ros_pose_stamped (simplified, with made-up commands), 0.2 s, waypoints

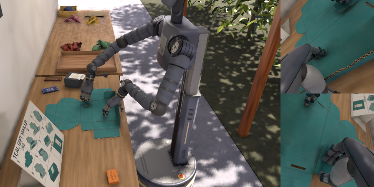R 583 -96 27, 13 -8 -99, 24 97 -5, 26, tips 15 23 125, 21 63 125, 4 64 126, -12 64 122, -28 66 109. L 421 68 23, -11 5 -99, -99 -3 11, 96, tips 16 8 123, 22 -106 124, 4 -107 125, -13 -107 122, -28 -104 102. Base. Camera 565 1479 1062, -18 -83 -53, -98 19 5
right_pose: {position: {x: 0.5828, y: -0.0959, z: 0.0268}, orientation: {x: 0.116, y: 0.990, z: -0.034, w: 0.067}}
right_gripper: {position: 0.0257}
right_thumb: {thumb_x: 0.0150, thumb_y: 0.0226, thumb_z: 0.1246}
right_index: {index_x: 0.0210, index_y: 0.0626, index_z: 0.1253}
right_middle: {middle_x: 0.0038, middle_y: 0.0639, middle_z: 0.1256}
right_ring: {ring_x: -0.0124, ring_y: 0.0645, ring_z: 0.1218}
right_little: {little_x: -0.0277, little_y: 0.0662, little_z: 0.1095}
left_pose: {position: {x: 0.4213, y: 0.0675, z: 0.0229}, orientation: {x: 0.717, y: -0.695, z: -0.058, w: 0.022}}
left_gripper: {position: 0.0960}
left_thumb: {thumb_x: 0.0159, thumb_y: 0.0082, thumb_z: 0.1227}
left_index: {index_x: 0.0216, index_y: -0.1062, index_z: 0.1240}
left_middle: {middle_x: 0.0041, middle_y: -0.1068, middle_z: 0.1247}
left_ring: {ring_x: -0.0125, ring_y: -0.1069, ring_z: 0.1216}
left_little: {little_x: -0.0281, little_y: -0.1044, little_z: 0.1022}
base: {forward: 0.0000, left: 0.0000, turn_left: 0.000}

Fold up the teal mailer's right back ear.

right_pose: {position: {x: 0.5870, y: -0.0800, z: 0.0267}, orientation: {x: 0.098, y: 0.992, z: -0.031, w: 0.066}}
right_gripper: {position: 0.0146}
right_thumb: {thumb_x: 0.0149, thumb_y: 0.0311, thumb_z: 0.1236}
right_index: {index_x: 0.0211, index_y: 0.0594, index_z: 0.1248}
right_middle: {middle_x: 0.0038, middle_y: 0.0606, middle_z: 0.1252}
right_ring: {ring_x: -0.0124, ring_y: 0.0616, ring_z: 0.1219}
right_little: {little_x: -0.0278, little_y: 0.0640, little_z: 0.1095}
left_pose: {position: {x: 0.4169, y: 0.0692, z: 0.0084}, orientation: {x: 0.713, y: -0.695, z: -0.082, w: 0.045}}
left_gripper: {position: 0.0956}
left_thumb: {thumb_x: 0.0154, thumb_y: 0.0082, thumb_z: 0.1224}
left_index: {index_x: 0.0211, index_y: -0.1056, index_z: 0.1242}
left_middle: {middle_x: 0.0060, middle_y: -0.1059, middle_z: 0.1275}
left_ring: {ring_x: -0.0126, ring_y: -0.1069, ring_z: 0.1215}
